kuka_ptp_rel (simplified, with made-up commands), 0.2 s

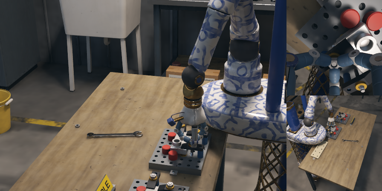R joints -86 28 -22 133 26 24 112, 194 302 76, 0 -1 -100, 34 -94 1, 12, tips 0 -14 132, 12 7 132, -12 7 132. Torso joints 589. Base. Camera -44 1686 944, 25 -86 -44, -96 -27 -2

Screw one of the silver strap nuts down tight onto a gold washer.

PTP_REL {A1 -4.49, A2 1.04, A3 -4.93, A4 0.02, A5 4.89, A6 0.99, A7 14.81}
GRIP(0.0)
SET_thumb({thumb_x 0.0, thumb_y -7.9, thumb_z 5.6})
SET_index({index_x 11.1, index_y 7.3, index_z 9.2})
SET_middle({middle_x -11.1, middle_y 6.1, middle_z 10.2})
